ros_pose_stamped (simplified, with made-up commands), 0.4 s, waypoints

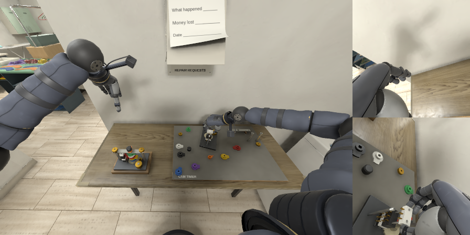R 519 -397 988, 20 -16 -97, 72 70 3, 29, tips 15 24 124, 21 71 126, 4 66 125, -12 62 122, -28 65 110. L 609 51 1243, 0 0 -100, -100 0 0, 96, tips 15 12 123, 21 -106 124, 4 -106 125, -13 -107 122, -28 -104 102. Base. Camera 129 -30 1511, 71 -27 -65, -35 -94 0
right_pose: {position: {x: 0.5187, y: -0.3970, z: 0.9885}, orientation: {x: 0.387, y: 0.913, z: -0.037, w: 0.124}}
right_gripper: {position: 0.0288}
right_thumb: {thumb_x: 0.0149, thumb_y: 0.0245, thumb_z: 0.1243}
right_index: {index_x: 0.0207, index_y: 0.0705, index_z: 0.1256}
right_middle: {middle_x: 0.0042, middle_y: 0.0660, middle_z: 0.1251}
right_ring: {ring_x: -0.0124, ring_y: 0.0623, ring_z: 0.1216}
right_little: {little_x: -0.0277, little_y: 0.0647, little_z: 0.1095}
left_pose: {position: {x: 0.6088, y: 0.0509, z: 1.2429}, orientation: {x: 0.708, y: -0.707, z: 0.000, w: 0.000}}
left_gripper: {position: 0.0960}
left_thumb: {thumb_x: 0.0150, thumb_y: 0.0120, thumb_z: 0.1231}
left_index: {index_x: 0.0211, index_y: -0.1056, index_z: 0.1242}
left_middle: {middle_x: 0.0040, middle_y: -0.1062, middle_z: 0.1253}
left_ring: {ring_x: -0.0126, ring_y: -0.1069, ring_z: 0.1215}
left_little: {little_x: -0.0282, little_y: -0.1044, little_z: 0.1022}
base: {forward: 0.0000, left: 0.0000, turn_left: 0.000}

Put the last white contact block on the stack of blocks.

right_pose: {position: {x: 0.5191, y: -0.3985, z: 0.9863}, orientation: {x: 0.393, y: 0.916, z: -0.020, w: 0.081}}
right_gripper: {position: 0.0136}
right_thumb: {thumb_x: 0.0158, thumb_y: 0.0280, thumb_z: 0.1243}
right_index: {index_x: 0.0209, index_y: 0.0678, index_z: 0.1250}
right_middle: {middle_x: 0.0036, middle_y: 0.0653, middle_z: 0.1249}
right_ring: {ring_x: -0.0125, ring_y: 0.0632, ring_z: 0.1216}
right_little: {little_x: -0.0278, little_y: 0.0655, little_z: 0.1095}
left_pose: {position: {x: 0.6091, y: 0.0508, z: 1.2427}, orientation: {x: 0.707, y: -0.707, z: 0.000, w: 0.000}}
base: {forward: -0.0001, left: 0.0000, turn_left: 0.001}
